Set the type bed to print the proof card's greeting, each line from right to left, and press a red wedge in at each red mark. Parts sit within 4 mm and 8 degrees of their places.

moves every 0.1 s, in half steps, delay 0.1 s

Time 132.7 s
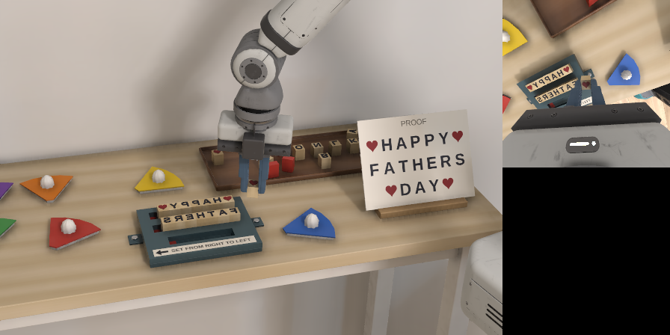C530 R496674521498599511600502503017e560550493

R465518458501468497500
R483512484499484498500
R494502497
hold
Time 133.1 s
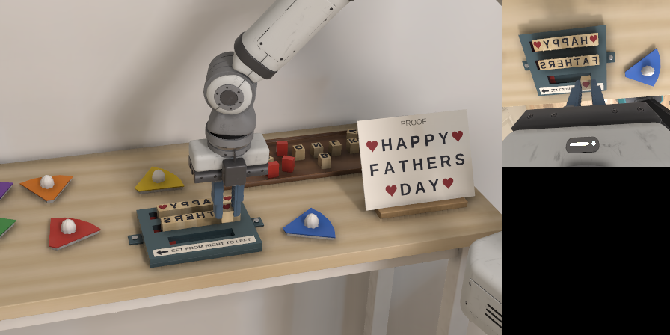C530 R490676513497599512597500524017e556552491

hold
R503514501
R504526498
R502528499
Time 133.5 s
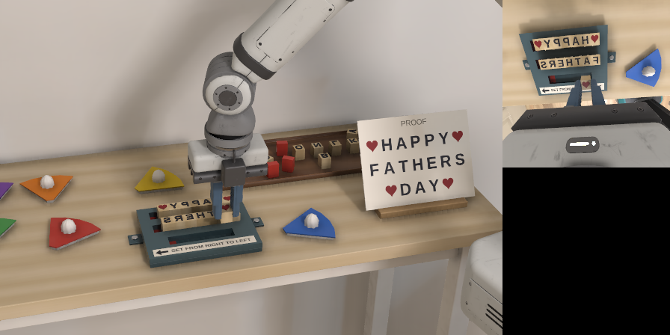C530 R490679513498599512597500524017e555554491

R500522500
R502514499
hold
R501502497
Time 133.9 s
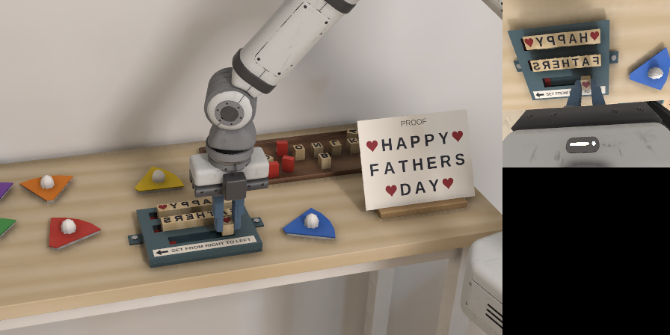C530 R490682512498599512597500524017e553555491

R502502495498500501500
R504506498490500498500
R504510500484500495500
R505514502484500495500
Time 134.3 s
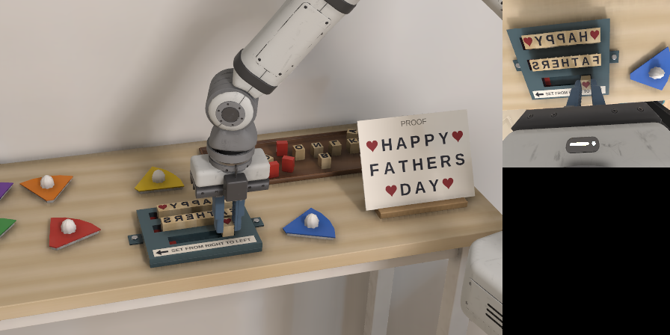C530 R490683512498600507597500524017e553556493

R504514500487500497500
R502506499493500499500
hold
hold
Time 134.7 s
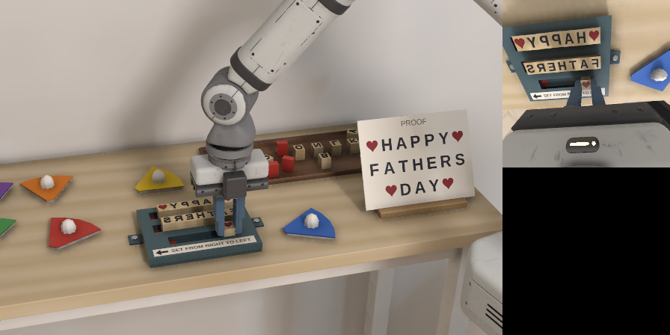C530 R491685513499600500597501524017e552558495

R502500499499500498510
R502500499499500498505
hold
hold
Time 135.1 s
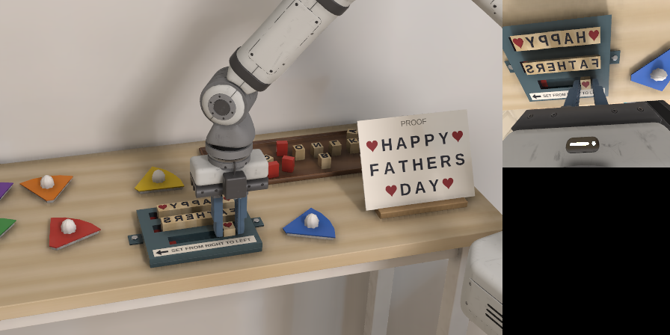C530 R491685513500600500597500524024e552558495

hold
hold
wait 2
R500486500
R501468502500500500506
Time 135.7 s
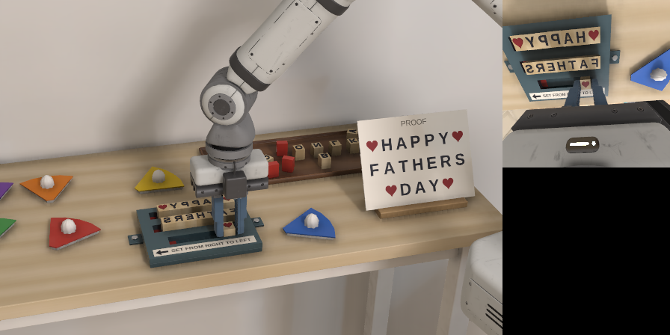C530 R491683513500600500597500524022e553557495

R505452509500498500500
R507446523500494500500
R517462554500484500500
R524482585500476500500
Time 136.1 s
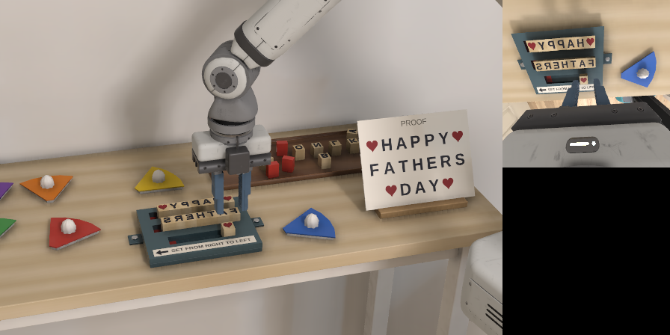C530 R493674519500600500595500530028e558552497

R530496611500470500500
R534498622502464499500
R537500627502462499500
R537500625502464499500
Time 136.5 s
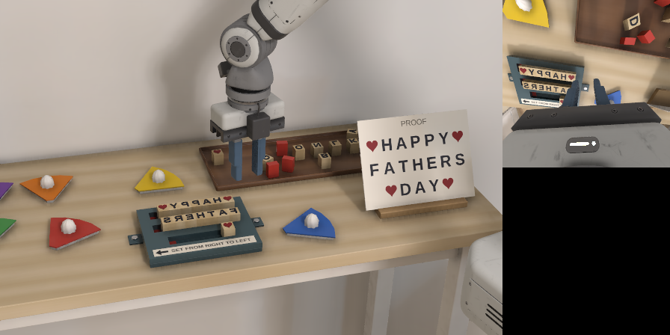C530 R500673544500600500585500553028e562554510

R535502619500466500500
R531506608500468500500
R523512580502476499500
R513516547502486499500
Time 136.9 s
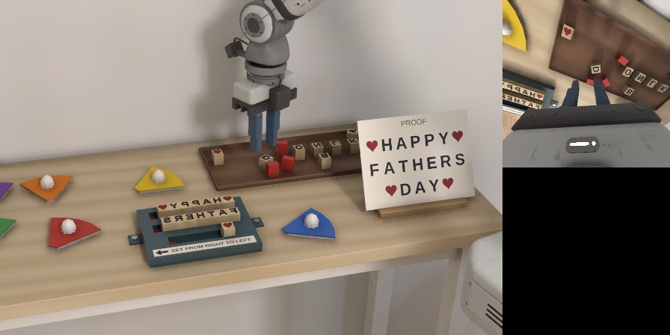C530 R507675568500600499570500572028e565559522

R506510520502494499500
R501504506
hold
hold
R502506499
